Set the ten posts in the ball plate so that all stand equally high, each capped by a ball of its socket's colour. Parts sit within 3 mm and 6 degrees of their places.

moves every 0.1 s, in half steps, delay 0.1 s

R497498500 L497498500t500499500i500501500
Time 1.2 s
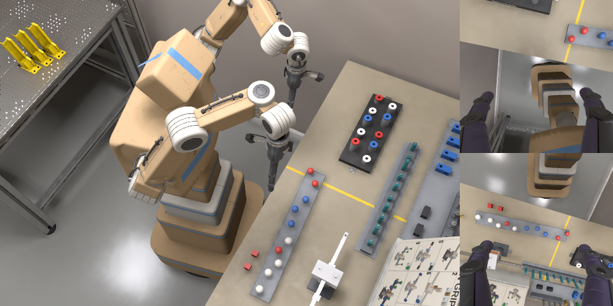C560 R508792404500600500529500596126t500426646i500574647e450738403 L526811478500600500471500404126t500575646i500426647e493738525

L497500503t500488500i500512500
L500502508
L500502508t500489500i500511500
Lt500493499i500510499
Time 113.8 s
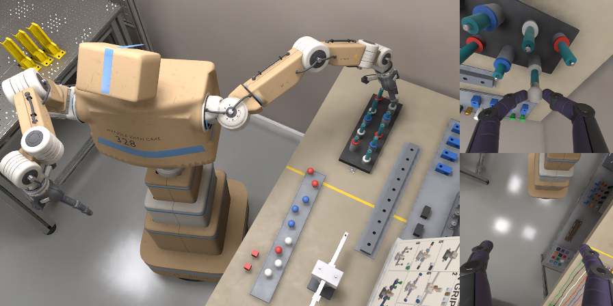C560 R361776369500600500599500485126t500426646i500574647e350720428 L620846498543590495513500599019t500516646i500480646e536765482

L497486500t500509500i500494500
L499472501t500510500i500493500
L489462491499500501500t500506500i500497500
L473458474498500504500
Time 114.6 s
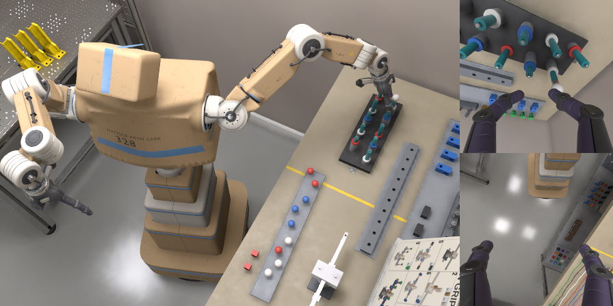C560 R361776369500600500599500485126t500426646i500574647e350720428 L610838486538592495512500599036t500526646i500474646e531750480

L429510416500500508500
L429510416498500507500e490462469
L429512416498498507500e493466463
L429510416500498508500e496472460
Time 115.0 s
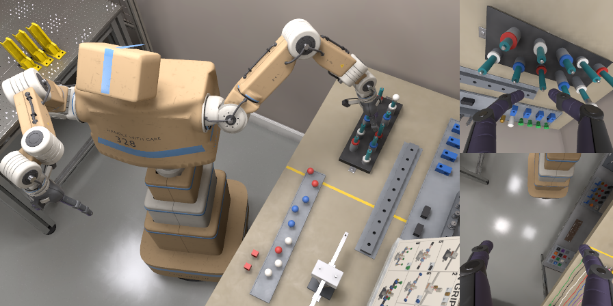C560 R361776369500600500599500485126t500426646i500574647e350720428 L595841467534594496511500599036t500526646i500474646e527739474

L428510414498500510500e498476460
L430510417498500510500
L429510416500500508500
L428510417500498508500
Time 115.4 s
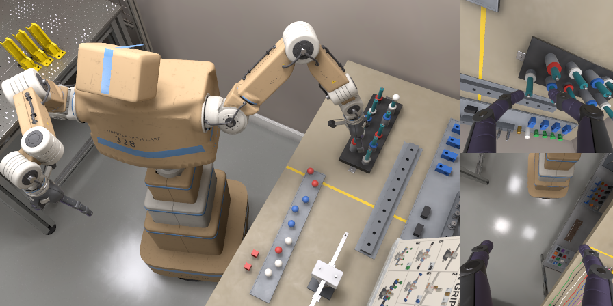C560 R362776369500600500599500485126t500426646i500574647e350720428 L578844446528596497510500599036t500526646i500474646e526733464

L429510419498498507500
L430512417498500507500
L429512416500500508500
L430510417500498508500
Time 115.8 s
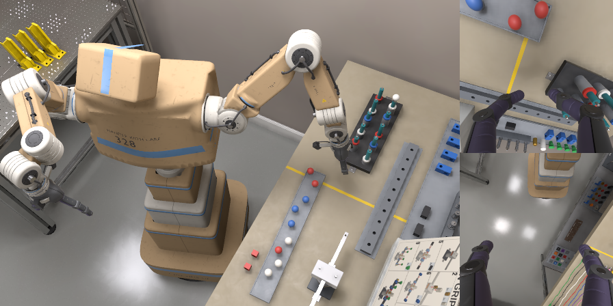C560 R361776369500600500599500485126t500426646i500574647e350720428 L565847430524597497509501600036t500526646i500474646e527731457

L429510416500498508500
L430510417500500508500
L428510417500500508500
L429510419498498507500e511518430
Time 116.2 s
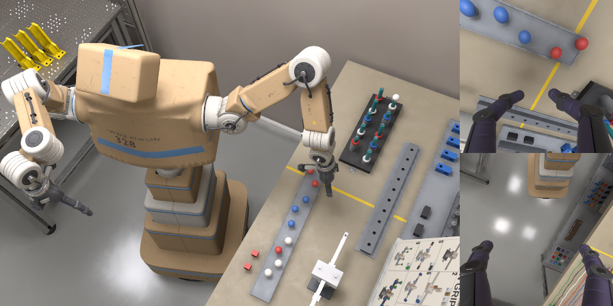C560 R361776369500600500599500485126t500426646i500574647e350720428 L549850409518598498508500600036t500526646i500474646e531734441

L430510417498498507500e507520425
L429510416500500508500
L428510414500500508500
L429508416498500507500
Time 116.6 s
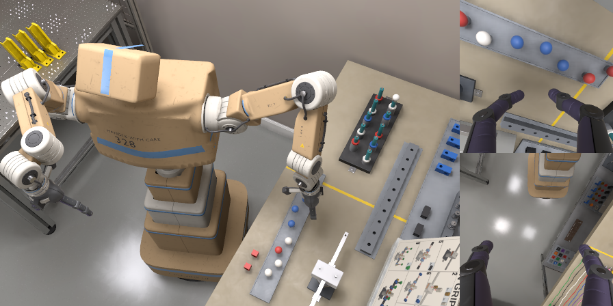C560 R361776369500600500599500485126t500426646i500574647e350720428 L536852393513599499507500600036t500526646i500474646e532737429

L429508416498500507500e480522417
L428508414500498508500
L429508416500498508500
L429508416498500507500e465528428
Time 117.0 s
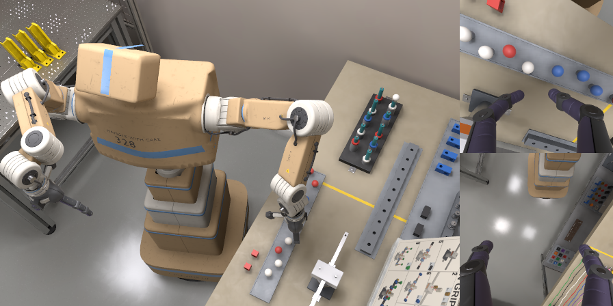C560 R361776369500600500599500486126t500426646i500574647e350720428 L521855375509600500505500600036t500526646i500474646e528742411

L430510417498500507500e472538435
L432510419500500508500e475544438
L436510426500500508500e468538442
L444512437498500507500e469536452
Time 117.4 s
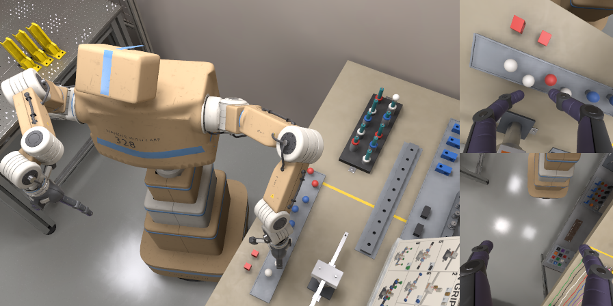C560 R362776369500600500599500486126t500426646i500574647e350720429 L506858357503600501505499600036t500526646i500474646e521749396

L458514455497500506500e478534465
L477512475
L489508488
L494504497499500501500
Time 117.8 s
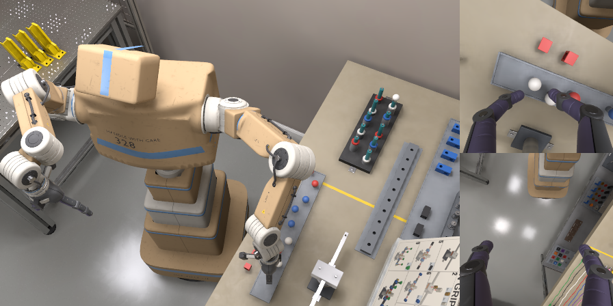C560 R362776369500600500599500485126t500426646i500574647e350720429 L499862348501600500505500600036t500526646i500474646e515756388

hold
hold
hold
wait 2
L501496504
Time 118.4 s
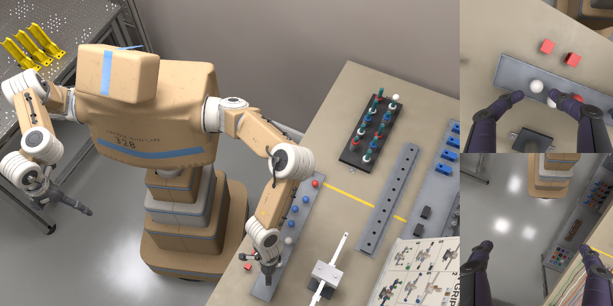C560 R361776369500600500599500485126t500426646i500574647e350720429 L499862347500600500505500600036t500526646i500474646e515756388

hold
hold
hold
L497512503
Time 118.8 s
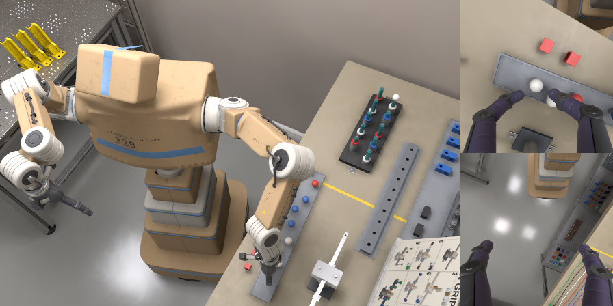C560 R362776369500600500599500485126t500426646i500574647e350720429 L499862348500600500505500600036t500526646i500474646e516756388

L496526504
L497528503
L497522503t500495500i500504500
L497514503
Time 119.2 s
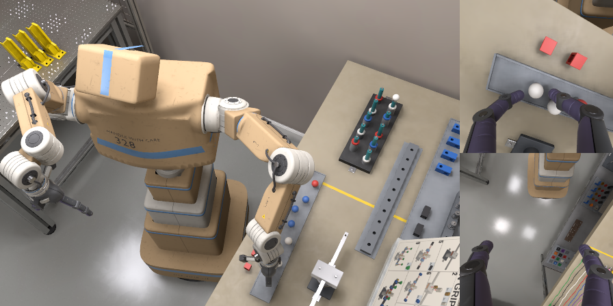C560 R361776369500600500599500485126t500426646i500574647e350720429 L499868348500600500505500600035t500526646i500474646e515759386

L499506501t500495500
Lt500495500i500504500
Lt500495500i500504500
Lt500495500
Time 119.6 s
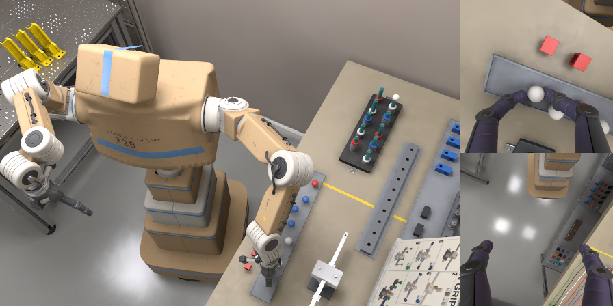C560 R361776369500600500599500485126t500426646i500574647e350720429 L499869348500600500505500600024t500519646i500479646e515760386

L497494503t500499500i500501500
L498482504t500493497i500510497
L501464507t500487494i500520492
L515444519500504500500t500482491i500528487
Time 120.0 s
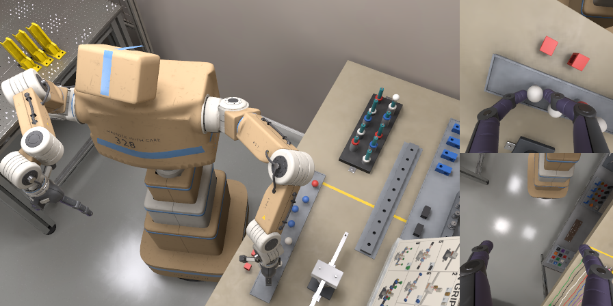C560 R361776369500600500599500485126t500426646i500574647e350720429 L499867348500600500505500600020t500517646i500480646e515760386

L531434536500508500500
L552446558501508499500t500481492i500529487
L567464574501508499500t500481492i500530486
L574476582501510499500
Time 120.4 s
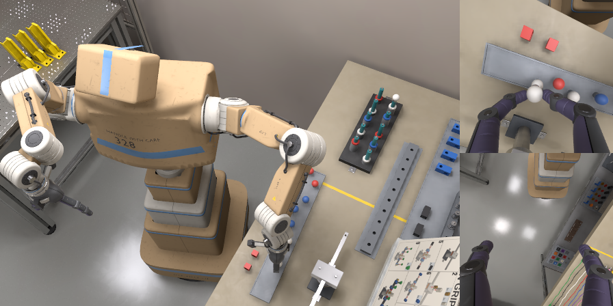C560 R361776369500600500599500486126t500426646i500574647e350720429 L507856357500600499510501600017t500515645i500481646e523752396

L575480583501510499500
L575482583501510499500t500481491
L575482583501510499500e549514594
L577484585503510497500e533500590
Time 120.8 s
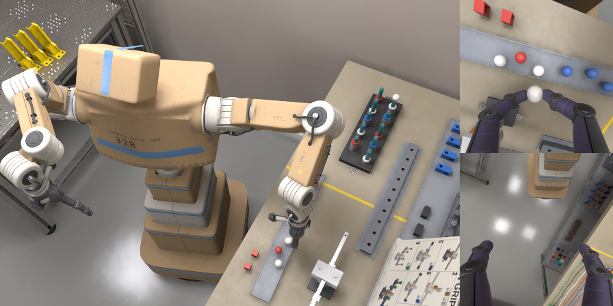C560 R362776369500600500599500485126t500426646i500574647e350720429 L523853374499600499518501598017t500515645i500481646e538754416

L576484587503510497500e516482587
L576482587501508499500e499464581
L576482587501508499500t500483493i500526489
L577482585500510497500t500490496i500517494
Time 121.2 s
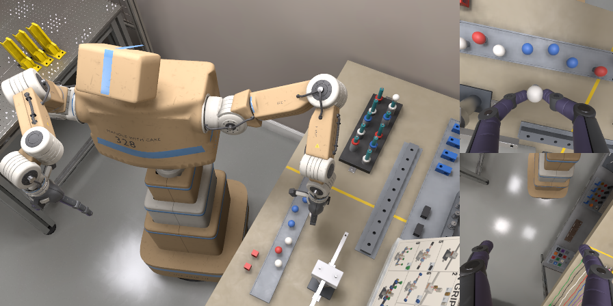C560 R361776369500600500599500485126t500426646i500574647e350720428 L539850391499600499524501597017t500515645i500481646e542751436

L577482585501510499500t500492498i500513496
L577482585501510499500t500492497
L577482585501510499500t500489496i500517494
L575482583501510499500t500487494i500520492
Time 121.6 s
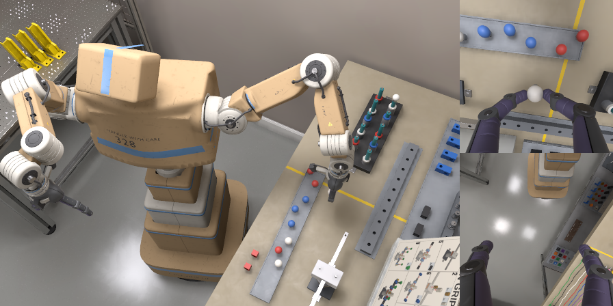C560 R362776369500600500599500485126t500426646i500574647e350720428 L555847409499600500532501595019t500517646i500481646e538744450

L574482584501510499500t500485493i500523490
L572482583500510497500t500483492i500525488
L575482583500508497500t500485494i500523490
L574482582501508499500t500484493i500525489
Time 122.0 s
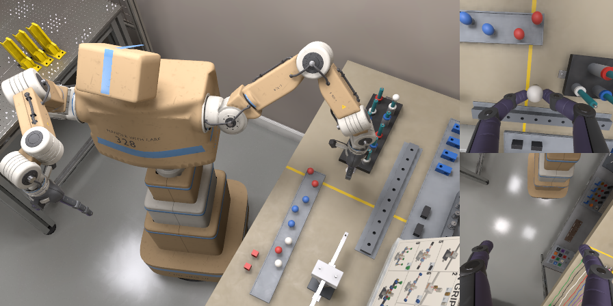C560 R361776369500600500599500485126t500426646i500574647e350720428 L572844426500600499538501592017t500516645i500482646e535741457

L572484580501510499500t500482492i500528487
L563490573501510499500t500481491i500529486
L549496558501510499500
L534500539
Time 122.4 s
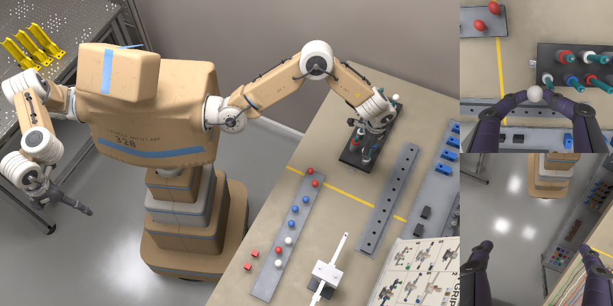C560 R362776369500600500599500485126t500426646i500574647e350720428 L586842442499600500545500590017t500516645i500482646e536743458

L519504523t500483492i500526488
L504504510t500490496i500517494
L500502503499500499500t500492498i500513496
Lt500492497
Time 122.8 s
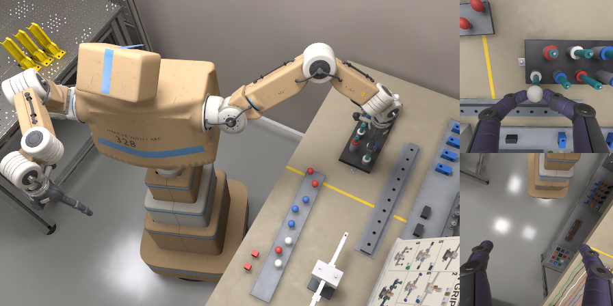C560 R362776369500600500599500485126t500426646i500574647e350720428 L590843446500600500546500589018t500516645i500481646e538746458

hold
L497498503
hold
hold
hold
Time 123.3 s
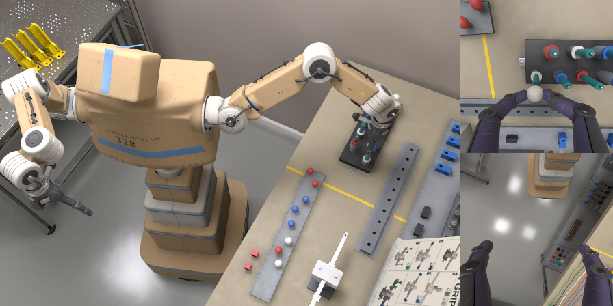C560 R361776369500600500599500485126t500426646i500574647e350720428 L590843446500600500546500589018t500516646i500481646e538746458

hold
L500498503
L501500501
L501502501
L501502501
L500502503
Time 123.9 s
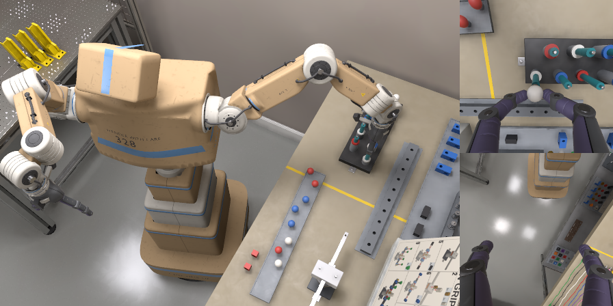C560 R362776369500600500599500485126t500426646i500574647e350720428 L591844446500600500546500589018t500516646i500481646e539746458

L497504503
L497504503
L499504501
L499506501
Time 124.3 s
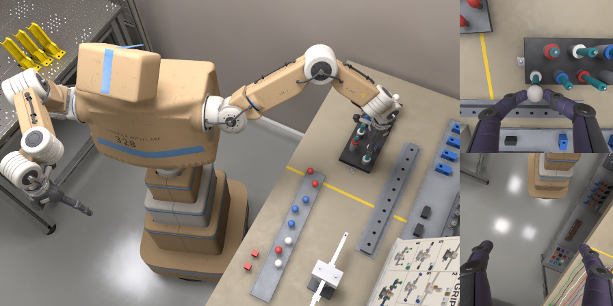C560 R361776369500600500599500485126t500426646i500574647e350720428 L591845446500600500546500589018t500516646i500481646e539747458

hold
hold
hold
L498498504t500496499i500507498
L498500504t500501500i500501500
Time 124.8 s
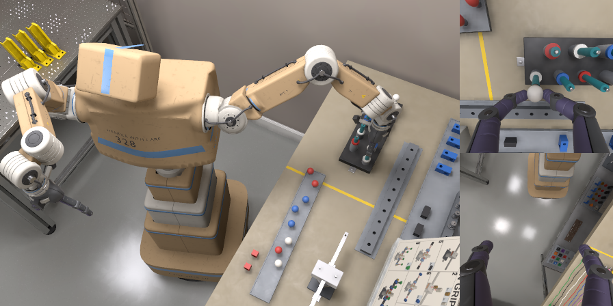C560 R361776369500600500599500485126t500426646i500574647e350720428 L591846446500600500546500589018t500516646i500481646e539748458

L499498501t500502500i500498500
L499492501t500504500i500496500
L499478501t500508500i500493500
L494464500i500493500
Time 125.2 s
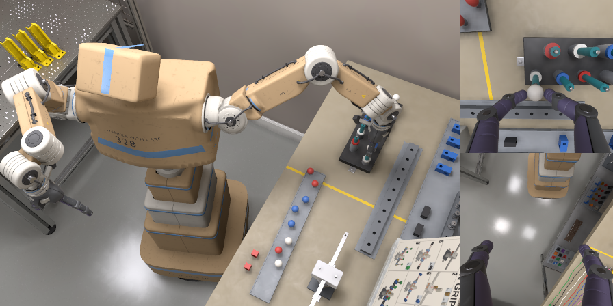C560 R362776369500600500599500485126t500426646i500574647e350720428 L591846446500600500546500589025t500520646i500479646e539748458

L481452485499504499500i500497500
L464454468497508497500t500501500
L445474447494510497500
L429498430493512496500
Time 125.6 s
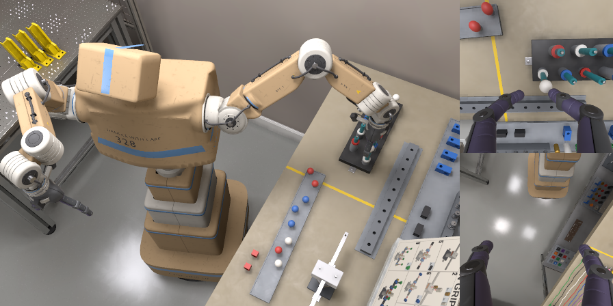C560 R361776369500600500599500485126t500426646i500574647e350720428 L586838441502600499549500587035t500526646i500474646e535742458

L423512421494512497500
L423518421494510497500
L421520418494510497500e502498487
L422518423494510497500e506500478
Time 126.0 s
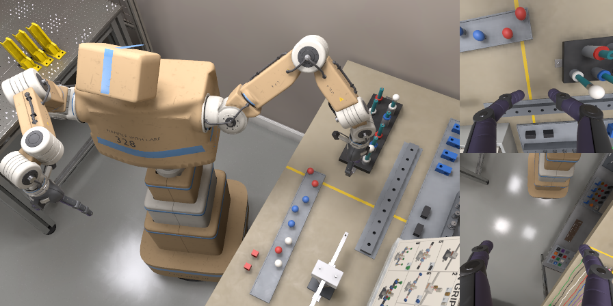C560 R362776369500600500599500485126t500426646i500574647e350720428 L570841423505600495556502583035t500526646i500474646e532738460

L420520421494512497500
L419520420493512496500
L419520420493510496500
L422518423494510497500
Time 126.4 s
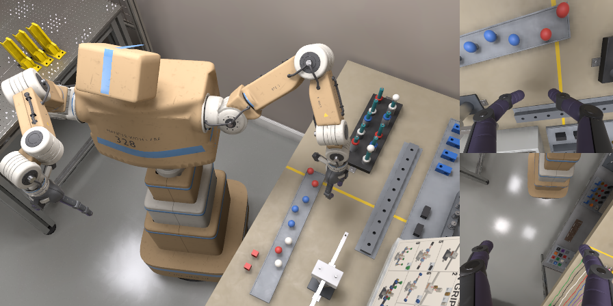C560 R361776369500600500599500485126t500426646i500574647e350720428 L554846406508599491563502578035t500526646i500474646e534739454

L420518421496510496500
L422520420496510496500
L423520421493510496500
L420520421493512496500e513548411
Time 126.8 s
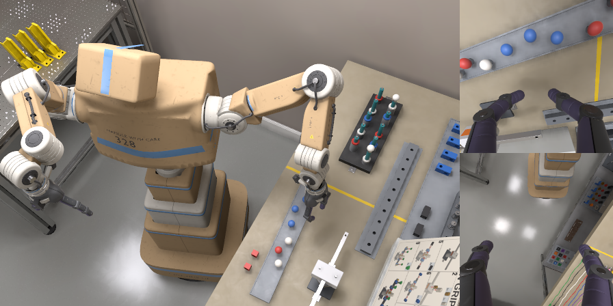C560 R361776369500600500599500485126t500426646i500574647e350720428 L538850388511599488569502573035t500526646i500474646e539745441

L422516423495512494500e502544402
L423516421495510494500e482532393
L426516421496510496500e458506391
L422518423496512496500
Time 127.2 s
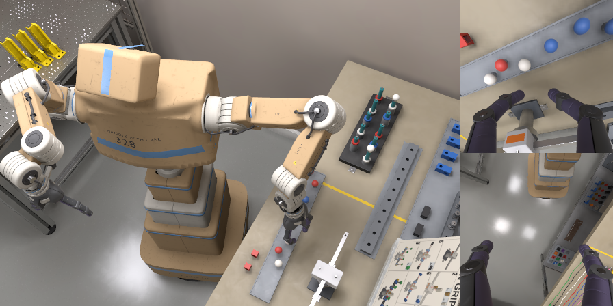C560 R362776369500600500599500485126t500426646i500574647e350720428 L522855371514598484574501567035t500526646i500474646e539753420

L426520430493512496500
L437522441494512497500
L459518462496508498500
L477514481
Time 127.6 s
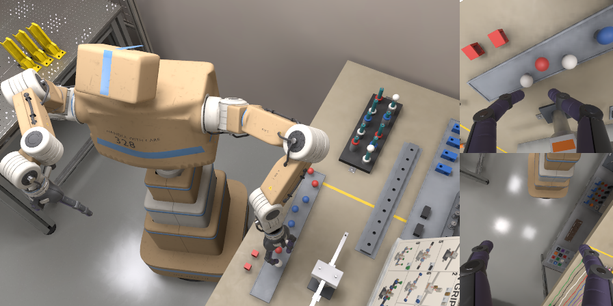C560 R361776369500600500599500486126t500426646i500574647e350720429 L509860357516597481579499562035t500526646i500474646e525752399

L490506493
L497500500
L499498501
hold
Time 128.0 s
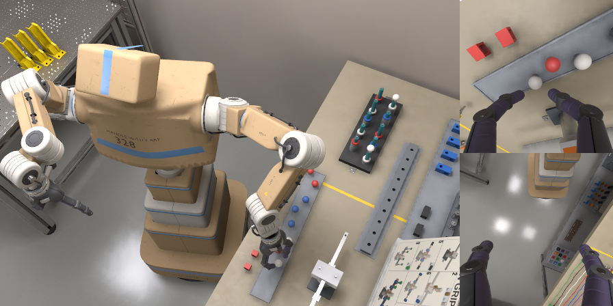C560 R362776369500600500599500485126t500426646i500574647e350720429 L507862355516597480579500561035t500526646i500474646e522753395

hold
hold
L498510504
L497524506
L497528503
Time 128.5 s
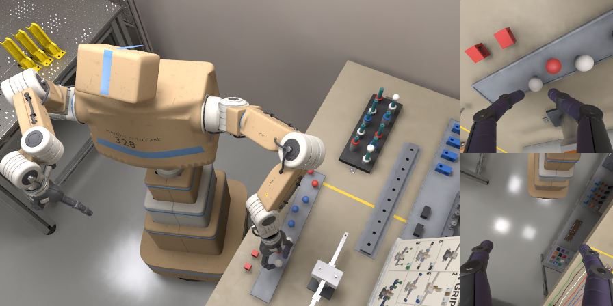C560 R361776369500600500599500485126t500426646i500574647e350720428 L507864355516597480579500561035t500526646i500474646e522754394

L499522501
L499510501e486502488
Le478486488
L497498503t500495500i500504500e476482489
